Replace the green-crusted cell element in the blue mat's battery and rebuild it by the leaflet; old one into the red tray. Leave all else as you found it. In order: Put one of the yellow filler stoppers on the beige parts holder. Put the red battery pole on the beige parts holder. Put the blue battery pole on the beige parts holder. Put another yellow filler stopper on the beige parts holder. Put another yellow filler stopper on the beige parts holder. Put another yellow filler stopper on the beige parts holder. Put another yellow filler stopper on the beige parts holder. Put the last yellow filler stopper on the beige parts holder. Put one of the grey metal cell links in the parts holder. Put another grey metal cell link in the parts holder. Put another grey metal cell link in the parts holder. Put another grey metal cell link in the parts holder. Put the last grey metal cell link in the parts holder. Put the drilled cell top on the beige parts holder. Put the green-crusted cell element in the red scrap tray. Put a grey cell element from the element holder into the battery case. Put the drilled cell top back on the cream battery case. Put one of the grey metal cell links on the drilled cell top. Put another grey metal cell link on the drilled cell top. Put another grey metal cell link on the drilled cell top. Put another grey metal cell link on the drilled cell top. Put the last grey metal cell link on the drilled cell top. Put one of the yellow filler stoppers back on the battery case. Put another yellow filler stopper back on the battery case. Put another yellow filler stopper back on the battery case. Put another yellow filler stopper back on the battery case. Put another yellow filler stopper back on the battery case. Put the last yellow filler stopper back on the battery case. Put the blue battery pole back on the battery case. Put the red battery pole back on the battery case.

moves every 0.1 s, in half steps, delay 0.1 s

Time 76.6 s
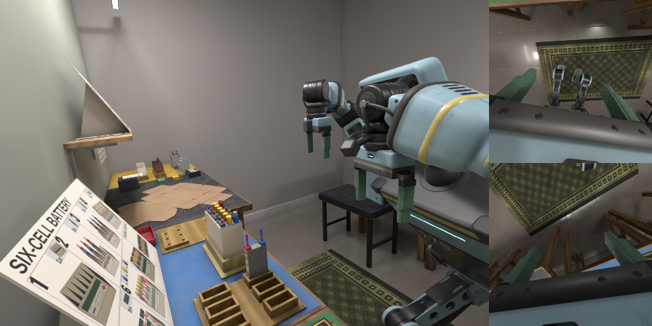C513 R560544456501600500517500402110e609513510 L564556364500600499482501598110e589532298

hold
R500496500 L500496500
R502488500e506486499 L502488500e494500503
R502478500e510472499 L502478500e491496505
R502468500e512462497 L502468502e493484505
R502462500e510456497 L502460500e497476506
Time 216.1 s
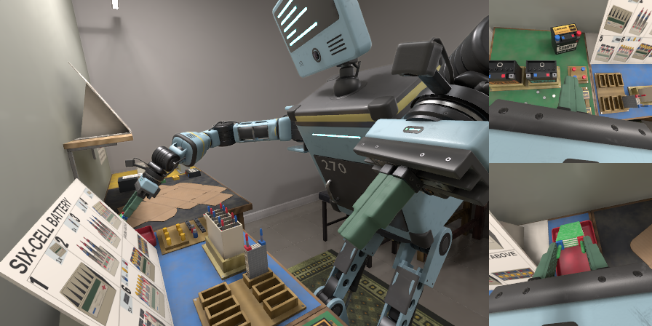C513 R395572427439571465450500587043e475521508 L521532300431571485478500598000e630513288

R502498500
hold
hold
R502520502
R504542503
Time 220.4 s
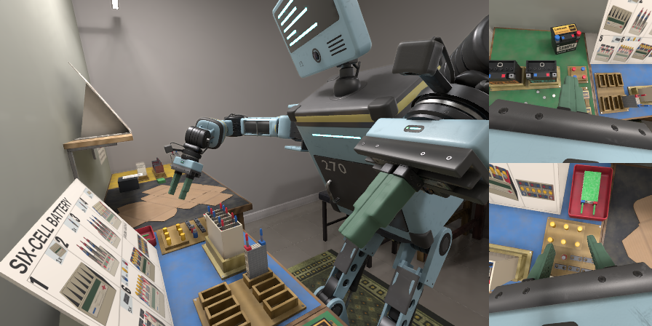C513 R437563438462586467423490563055e486513529 L521532300431571484478500598000e630513288

R586476435519460493500e474474447
R579490426519460493500e467472430
R578494420519460493500e465474417
R574496419519460493500e467476405
R572498417519460493500e472476400
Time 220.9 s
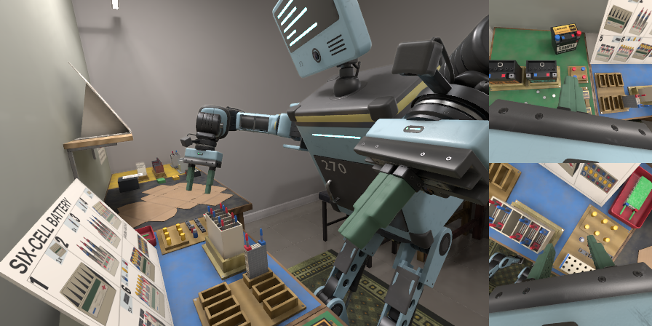C513 R462557419480594473404486524055e477505509 L521532300431571484478500598000e630513288

R571498414519460493500e477478393
R568498416519460495500e485478390
R567500414517460495500 Le502494502
R567502414517462493500
R567500414519462493500
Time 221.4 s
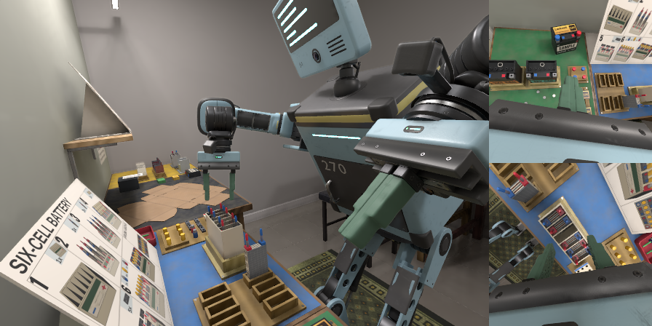C513 R479557399492598484401490488055e474500485 L521532300431571484478500598000e630513288

R567502414519460495500
R567498414517462495500
R559508426513472496500
R541526448504486499500
R521528471
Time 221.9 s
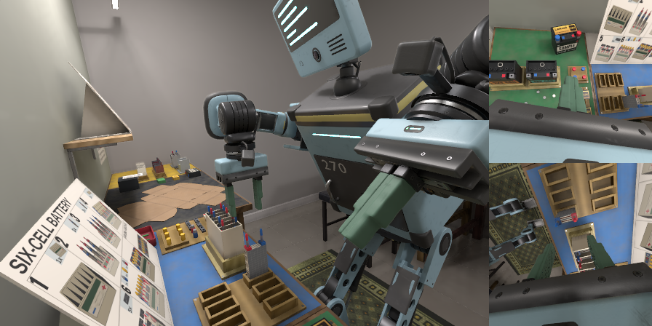C513 R497558376500600500411500455055e480500453 L521532300431571484478500598000e630513288

R506514489
hold
hold
hold
hold
R498516502502502500500
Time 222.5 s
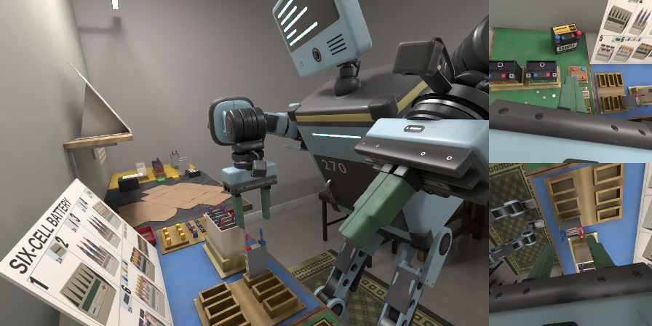C513 R500561372500600499411499454055e481502448 L521532300431571485478500598000e630513288

R496530501502504500500
R496538499500504500500
R498536500500504500500
R500528500
R500518500500502500500
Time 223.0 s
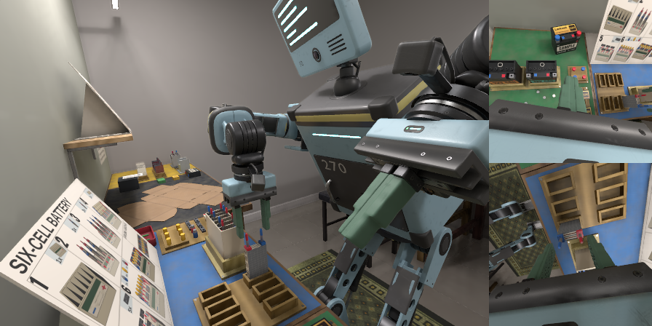C513 R499569373500600501410500457055e480506448 L521532300431571485478500598000e630513288

hold
R500504500
hold
hold
R500500498500496500500
R500500498500492500500
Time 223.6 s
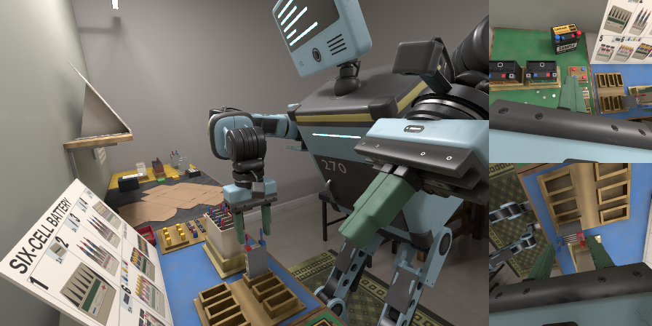C513 R499571373500600500410500457055e480507448 L521532300431571485478500598000e630513288

hold
hold
R500498500500500500460
R500500500500500500460
R500500500500500500460
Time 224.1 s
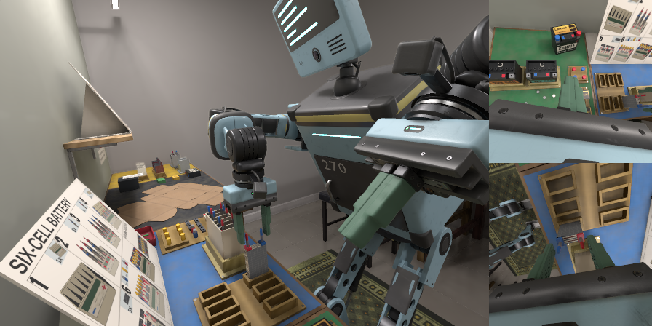C513 R499571372500600500411500454050e480507447 L521532300431571485478500598000e630513288

R500500500500500500490
R500498500500500500490
R500486500500500498490
R500466500
R500438500498500500500e505460505
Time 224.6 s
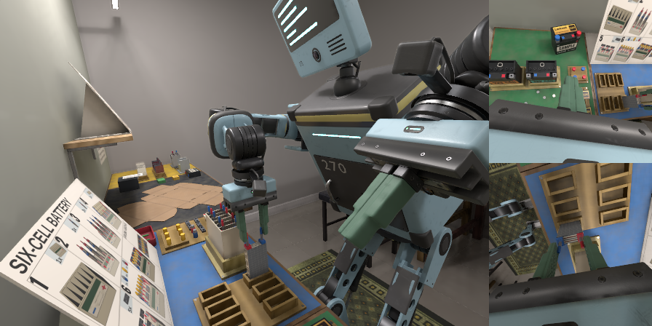C513 R499568372501600500411501454043e480506448 L521532300431571485478500598000e630513288

R502412500
R502394500
R500390502
R492394513
R479406529
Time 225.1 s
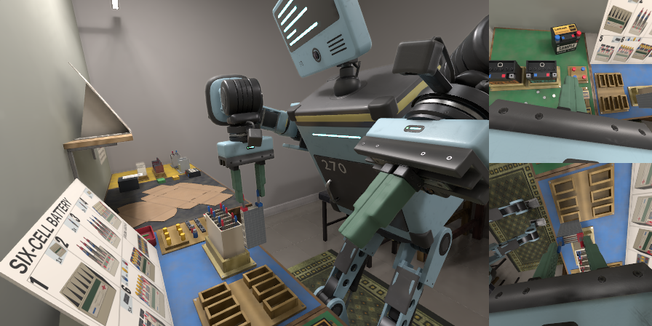C513 R499544373500600500411500454043e483495449 L521532300431571485478500598000e630513288

R458440556
R443478578
R433498588
R435502587500498500500e477510591
R450512569e484512572
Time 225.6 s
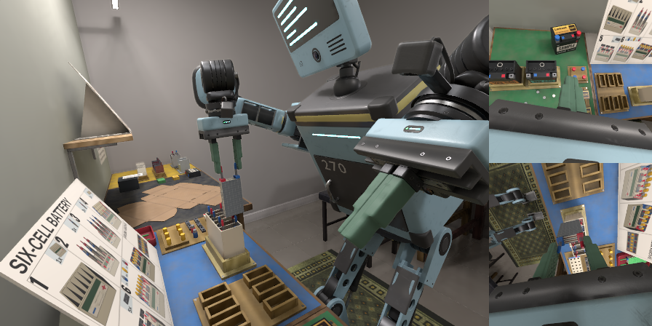C513 R485534391500600500411500454043e479490465 L521532300431571485479500598000e630513288

R468522545e490512549
R484532522
R495532505
R500520500
R500504500
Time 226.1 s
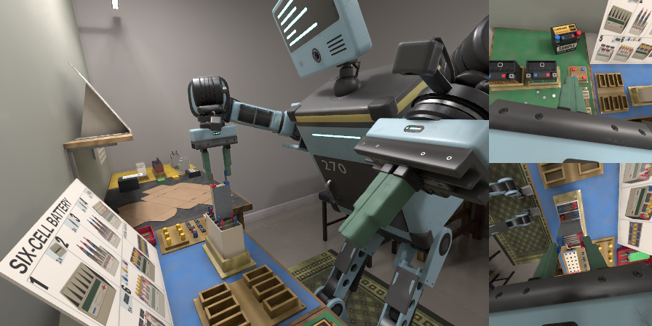C513 R479541399500600500412500453043e476494477 L521532300431571485478500598000e630513288

R500498500
hold
R500500500
R498506500
R498510502
R498512502
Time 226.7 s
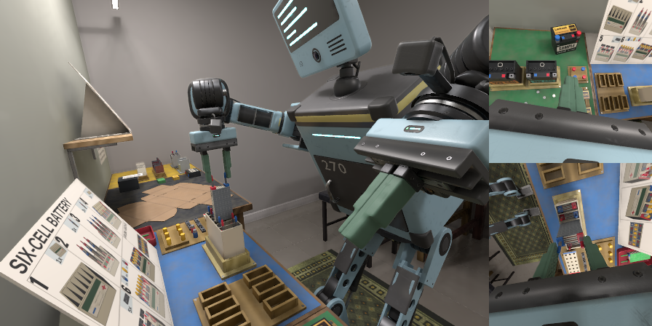C513 R478542399500600500411500453043e475495477 L521532300431571485478500598000e630513288

R498510502
R500506500
hold
hold
hold
R500526500
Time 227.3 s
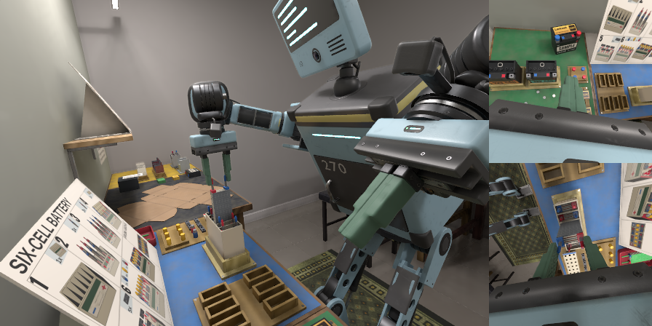C513 R478544399500600500411500454043e475496477 L521532300431571485478500598000e630513288

R500552500
R500572500
R498580500
R498580500
R500572500e495530495
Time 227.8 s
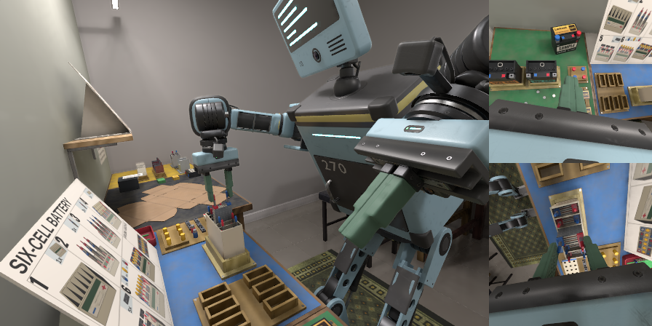C513 R478558399500600500412500453043e473503477 L521532300431571485478500598000e630513288

R500552500e497520495
R500532500e498512498
R500516500
hold
hold
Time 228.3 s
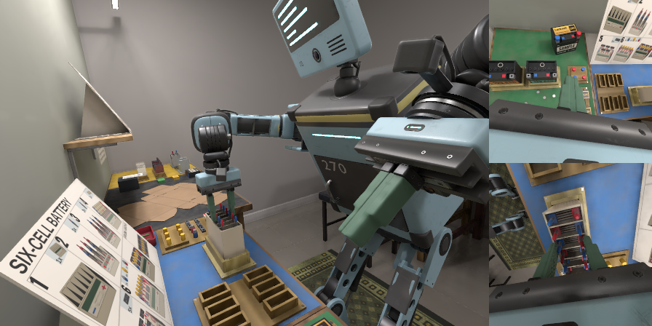C513 R478569399500600500412500453043e472508477 L521532300431571484478500598000e630513288

R498504500
R498506500500500500510
R498506500500500500507
hold
hold
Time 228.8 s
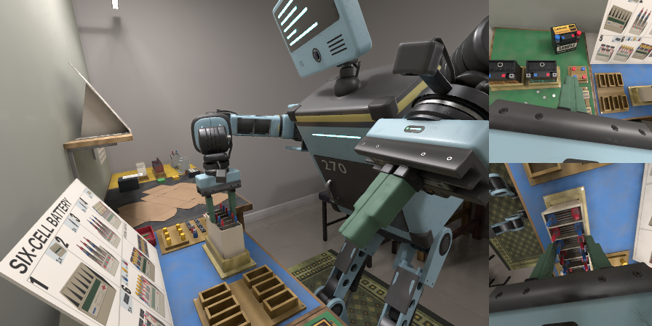C513 R478570399500600500411500453050e472508477 L521532300431571485478500598000e630513288

R500496500
R500484500
R500472500
R500466500
R500470500
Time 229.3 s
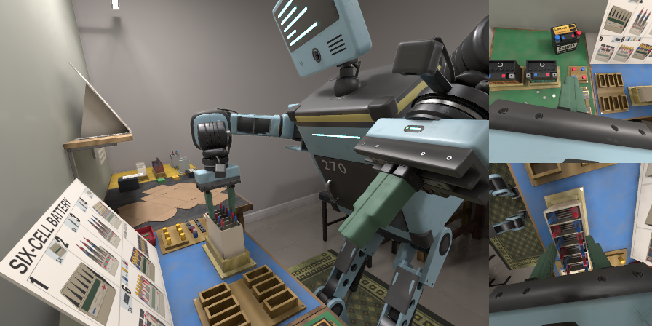C513 R478566399500600500412500453050e473507477 L521532300431571485478500598000e630513288

R500482500
hold
R500500500
hold
R500500500500500500481
hold
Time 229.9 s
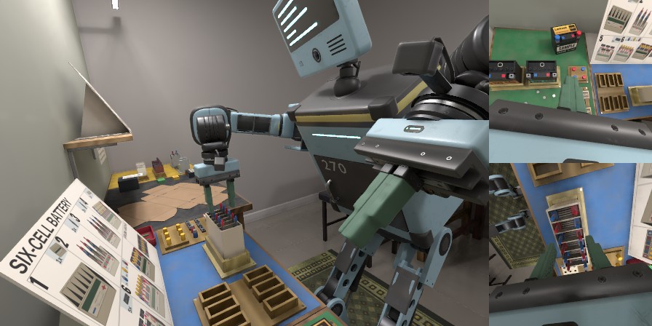C513 R478563399500600500412500453049e473505477 L521532300431571485478500598000e630513288

hold
hold
R500502500
R502508498
R505518497
R502522498
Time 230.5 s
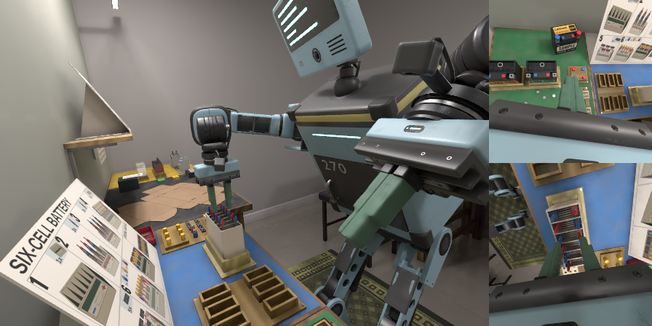C513 R478564399500600500411500453031e473506477 L521532300431571485478500598000e630513288

R500522500
R500530500
R500538500
R498540502
R498538502
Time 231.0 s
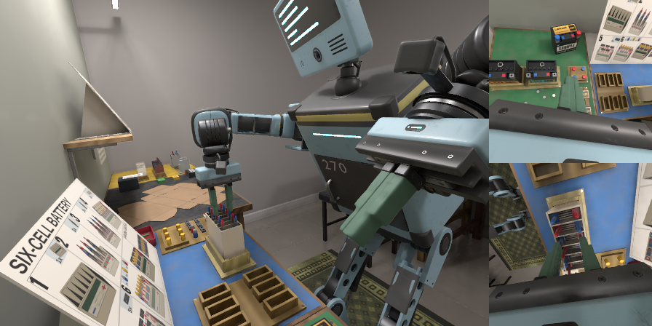C513 R479565399500600499411500453031e473507477 L522532301431571484478500598000e630513288

R498522502
R500508502
R500504502
hold
R500504500
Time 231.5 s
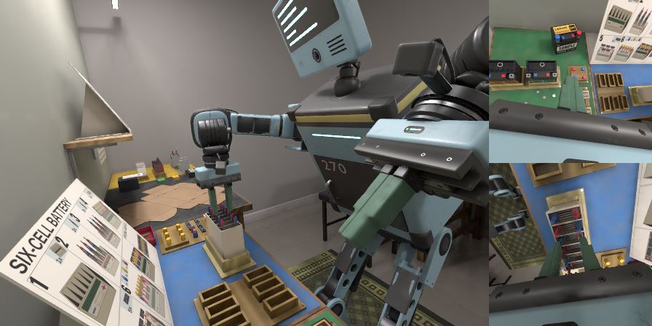C513 R479565399500600500411500453031e473507477 L521532300431571485478500598000e630513288

hold
R500502500500500500539
R500496500
R499486506
R491480533
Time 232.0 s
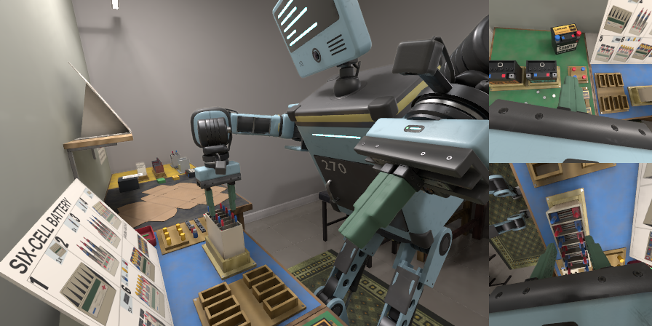C513 R479565399500600500411500453057e473507477 L521532300431571485478500598000e630513288

R483484566e501486567
R475492591
R471496603
R471500605500502498500
R472502607
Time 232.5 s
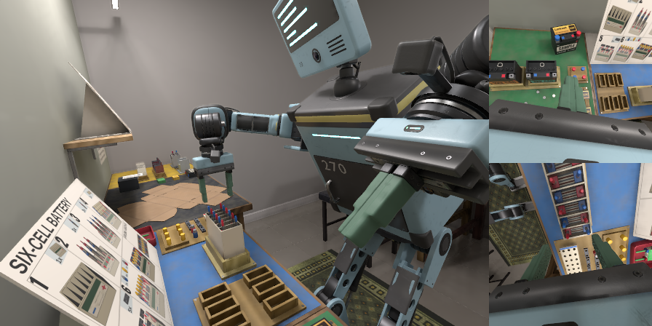C513 R473562420500600499411500454070e474505495 L521532300431571485478500598000e630513288

R473508605
R473518603e532516588
R475542591e532520574
R480566576
R486588550
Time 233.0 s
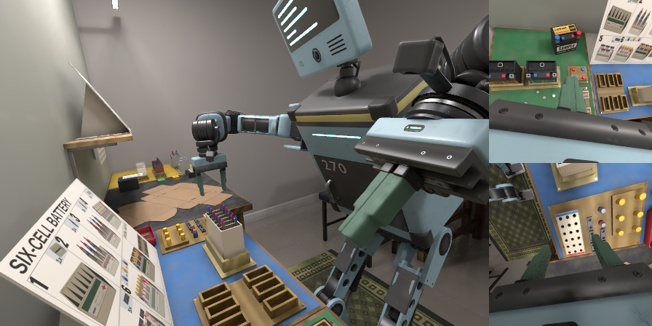C513 R465570448500600499411500454070e483512524 L521532300431571485478500598000e630513288

R491600531
R496590513
R499570504
R500538500
hold
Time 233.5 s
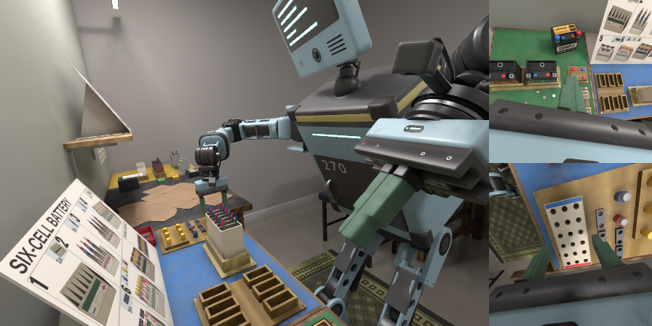C513 R464590452501600500411501454070e484520526 L521532300431571485478500598000e630513288

hold
hold
R498512498502502500500
R496524497502504502500
R496526499
R498520502e498500498
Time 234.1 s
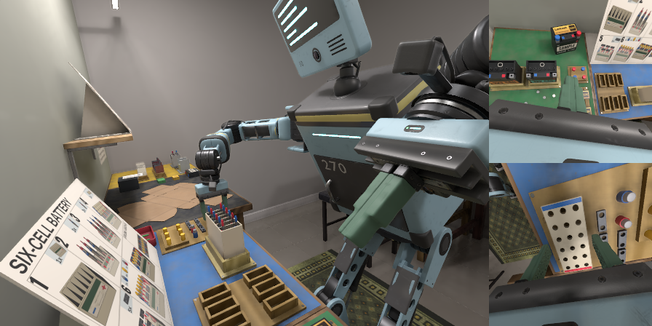C513 R463594452500600500410500456070e483522525 L521532300431571485478500598000e630513288

R500512500
hold
hold
hold
R500500500500500500460
R500500500500500500460
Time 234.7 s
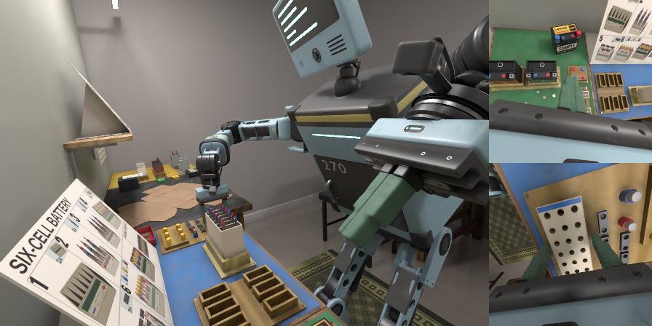C513 R463596452500600500410500456070e483521525 L521532300431571485478500598000e630513288

R500500500500500500460
R500500500500500500490
R500486500500500500490
R500464500500500500490
R500434498
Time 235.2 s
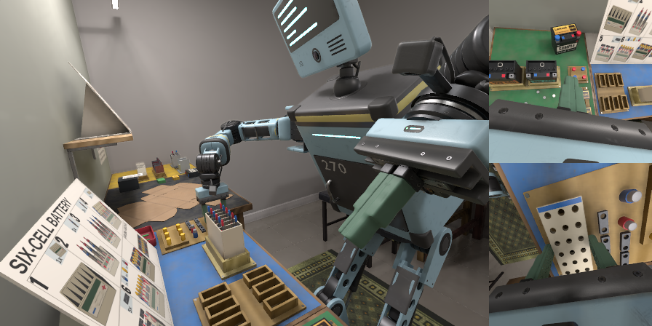C513 R463595452500600500410500456059e483521525 L521532300431571485478500598000e630513288

R503412496
R504400488
R508400477500498498500e494460487
R511408455e483456465
R517426434
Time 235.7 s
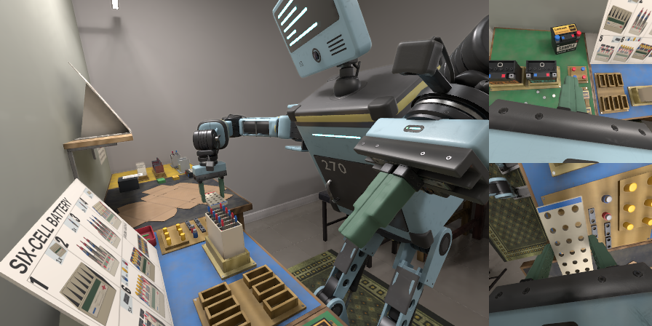C513 R464572450500600500411500455059e483513525 L521532300431571484478500598000e630513288

R522450416
R526474405
R527490399e470484408
R527498397e475486403
R527500399e482488402
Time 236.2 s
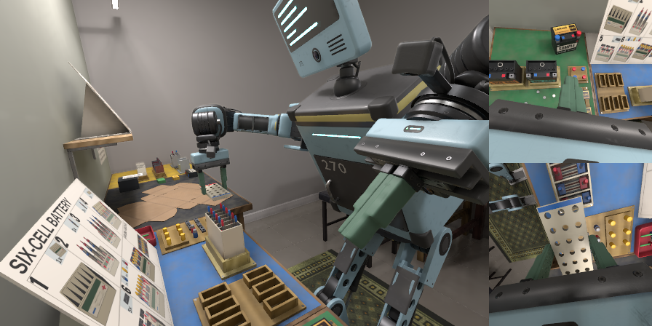C513 R470560427500600501411501455059e476506504 L521532300431571484478500598000e630513288

R527502399498498500500e488490401
R522506412
R517518436 L500500500
R508524463
R502524486
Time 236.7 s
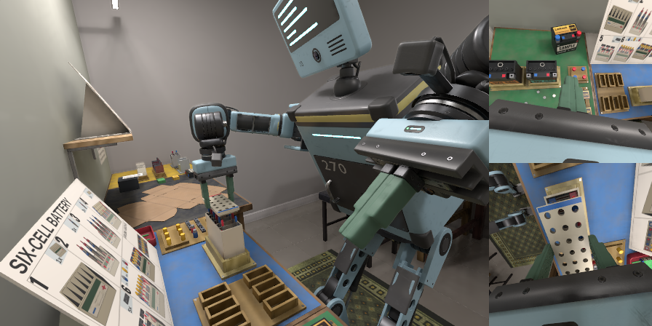C513 R477562403500600500411500454059e473505481 L521532300431571484478500598000e630513288

R500518498
hold
hold
hold
R500512502
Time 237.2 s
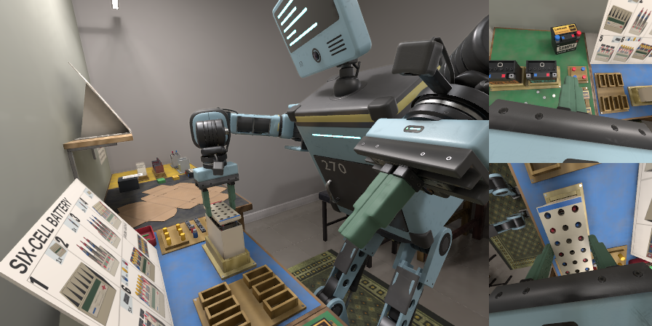C513 R477566401500600500411500454059e473507479 L521532300431571485478500598000e630513288

R500524502
R500528500502500500500
R498522500
R500520500
R500526500
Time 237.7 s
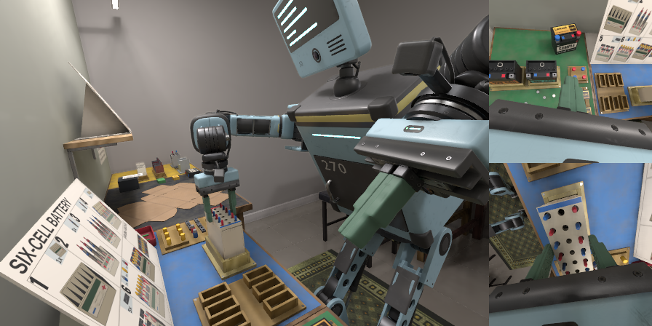C513 R477570401500600501411500454059e472509479 L521532300431571484478500598000e630513288

R498524500
R498522500
R498516500
R498510500
R498508500
hold
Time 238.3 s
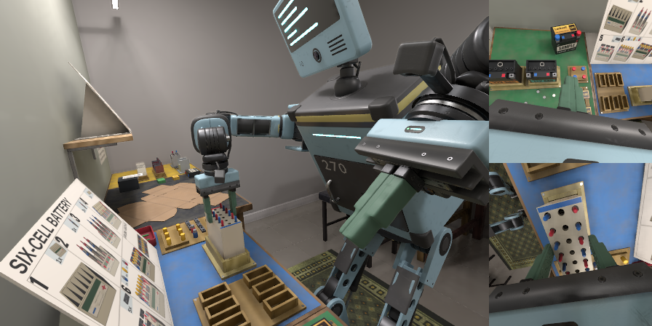C513 R477571401500600500411500454059e472509479 L521532300431571485478500598000e630513288

hold
R498508500500500500510
R498508500500500500507
hold
hold
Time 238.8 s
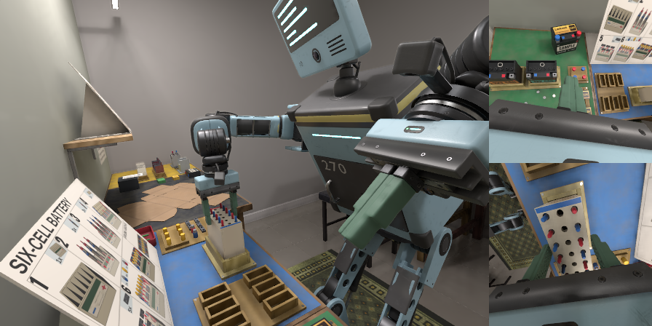C513 R477572401500600501411500454066e472510479 L521532300431571485478500598000e630513288

R502490500
R500476500
R500464500
R500462500
R492466513
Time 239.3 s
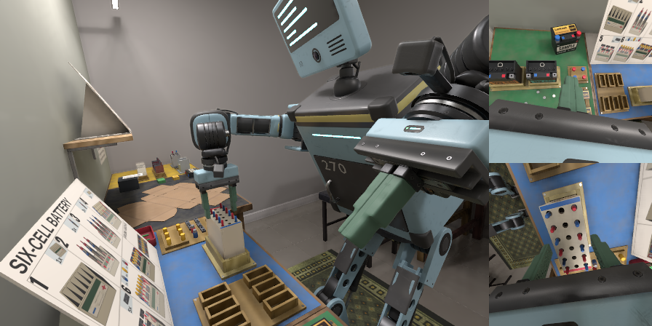C513 R477566401500600500411500454066e472508479 L521532300431571485478500598000e630513288

R477476539e502486539
R463486563e502492561
R455494578e505500580
R452500585e509506584
R449502587
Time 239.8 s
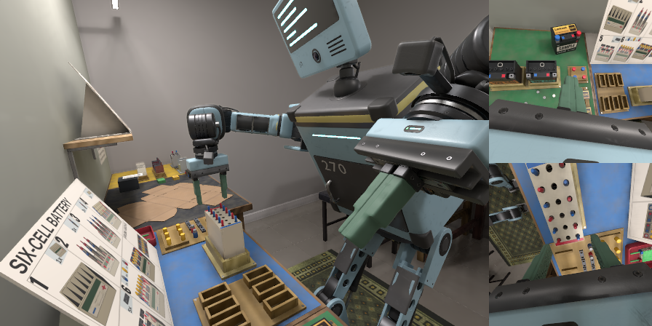C513 R469561416500600500411500454066e473505491 L521532300431571485478500598000e630513288

R449502587
R449502587500500500500
R450514583
R453530579
R460552569e517524547
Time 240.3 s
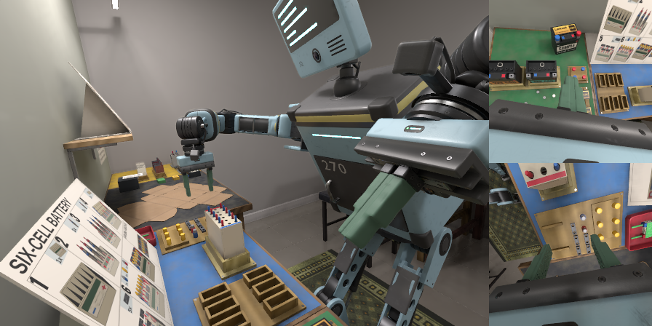C513 R455564438500600500411500454066e477509511 L521532300431571485478500598000e630513288

R469574552e513526534
R478588533e505530517
R487594518e501532506
R494588509
R499572504
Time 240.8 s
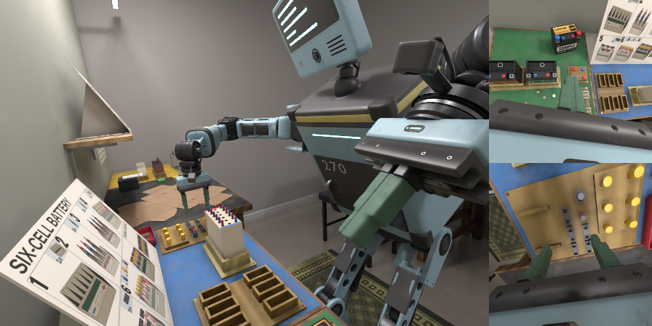C513 R448585449500600500411500454066e480517519 L521532300431571484478500598000e630513288

R500548500
hold
R500502498
hold
R500500500
R500500500500500500460
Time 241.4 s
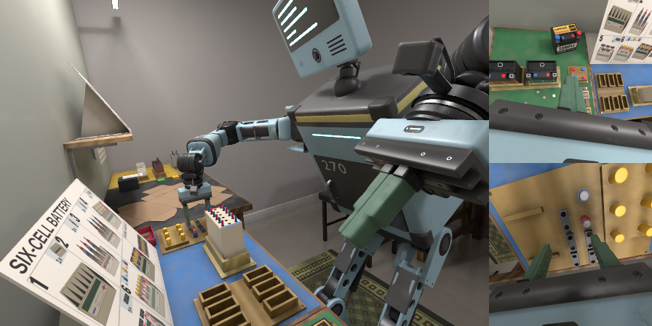C513 R448594449500600500411500454066e480521518 L521532300431571485478500598000e630513288

R500500500500500500460
R500500500500500500462
hold
hold
hold
